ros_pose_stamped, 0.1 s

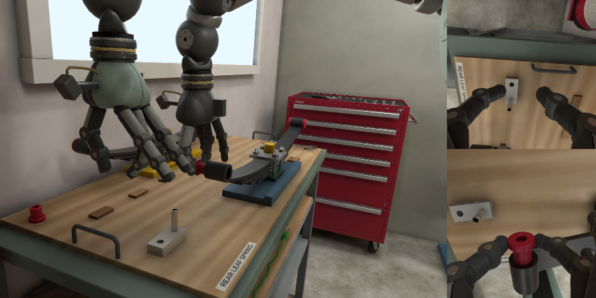R 525 76 144, -2 -3 -100, -1 -100 3, 26, tips 0 -23 144, 23 78 145, 0 21 146, -23 77 145. L 551 269 190, 0 1 -100, 100 1 0, 33, tips 0 26 145, 23 -102 130, 0 -25 146, -23 -101 131. Base. Camera 225 620 343, 40 -88 -26, -91 -42 5
right_pose: {position: {x: 0.5252, y: 0.0763, z: 0.1445}, orientation: {x: 1.000, y: -0.007, z: -0.008, w: 0.014}}
right_gripper: {position: 0.0256}
right_thumb: {thumb_x: 0.0000, thumb_y: -0.0225, thumb_z: 0.1445}
right_index: {index_x: 0.0230, index_y: 0.0781, index_z: 0.1451}
right_middle: {middle_x: 0.0000, middle_y: 0.0207, middle_z: 0.1464}
right_ring: {ring_x: -0.0230, ring_y: 0.0772, ring_z: 0.1449}
left_pose: {position: {x: 0.5511, y: 0.2694, z: 0.1902}, orientation: {x: -0.705, y: -0.709, z: -0.001, w: 0.004}}
left_gripper: {position: 0.0330}
left_thumb: {thumb_x: 0.0000, thumb_y: 0.0258, thumb_z: 0.1446}
left_index: {index_x: 0.0230, index_y: -0.1020, index_z: 0.1298}
left_middle: {middle_x: 0.0000, middle_y: -0.0250, middle_z: 0.1460}
left_ring: {ring_x: -0.0230, ring_y: -0.1008, ring_z: 0.1308}
base: {forward: 0.0000, left: 0.0000, turn_left: 0.000}

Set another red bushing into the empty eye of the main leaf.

right_pose: {position: {x: 0.5215, y: 0.0751, z: 0.1448}, orientation: {x: 0.999, y: -0.007, z: -0.010, w: -0.033}}
right_gripper: {position: 0.0109}
right_thumb: {thumb_x: 0.0000, thumb_y: -0.0126, thumb_z: 0.1412}
right_index: {index_x: 0.0230, index_y: 0.0780, index_z: 0.1452}
right_middle: {middle_x: 0.0000, middle_y: 0.0038, middle_z: 0.1404}
right_ring: {ring_x: -0.0230, ring_y: 0.0772, ring_z: 0.1448}
left_pose: {position: {x: 0.5505, y: 0.2690, z: 0.1906}, orientation: {x: -0.705, y: -0.709, z: -0.002, w: 0.005}}
left_gripper: {position: 0.0334}
left_thumb: {thumb_x: 0.0000, thumb_y: 0.0265, thumb_z: 0.1446}
left_index: {index_x: 0.0230, index_y: -0.1024, index_z: 0.1289}
left_middle: {middle_x: 0.0000, middle_y: -0.0251, middle_z: 0.1459}
left_ring: {ring_x: -0.0230, ring_y: -0.1025, ring_z: 0.1292}
base: {forward: -0.0001, left: 0.0000, turn_left: 0.000}
